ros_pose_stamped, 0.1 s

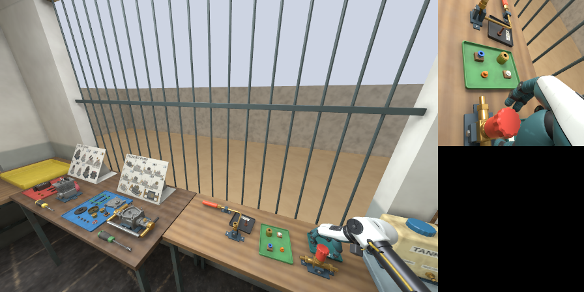R 475 -474 122, 0 -1 -100, 86 51 0, 49, tips 15 15 124, 24 79 125, 6 79 125, -10 40 66, -21 39 60. Base. Camera 87 -13 735, 94 -7 -35, -7 -100 0
pose: {position: {x: 0.4751, y: -0.4743, z: 0.1218}, orientation: {x: 0.496, y: 0.868, z: -0.003, w: 0.002}}
gripper: {position: 0.0491}
thumb: {thumb_x: 0.0149, thumb_y: 0.0146, thumb_z: 0.1241}
index: {index_x: 0.0241, index_y: 0.0787, index_z: 0.1254}
middle: {middle_x: 0.0063, middle_y: 0.0788, middle_z: 0.1253}
ring: {ring_x: -0.0100, ring_y: 0.0400, ring_z: 0.0659}
little: {little_x: -0.0212, little_y: 0.0392, little_z: 0.0597}
base: {forward: 0.0000, left: 0.0000, turn_left: 0.000}

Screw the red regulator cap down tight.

pose: {position: {x: 0.4759, y: -0.4745, z: 0.1219}, orientation: {x: 0.302, y: 0.953, z: -0.003, w: 0.002}}
gripper: {position: 0.0493}
thumb: {thumb_x: 0.0151, thumb_y: 0.0144, thumb_z: 0.1241}
index: {index_x: 0.0241, index_y: 0.0785, index_z: 0.1254}
middle: {middle_x: 0.0065, middle_y: 0.0790, middle_z: 0.1253}
ring: {ring_x: -0.0101, ring_y: 0.0401, ring_z: 0.0657}
little: {little_x: -0.0209, little_y: 0.0391, little_z: 0.0596}
base: {forward: -0.0001, left: 0.0000, turn_left: 0.000}
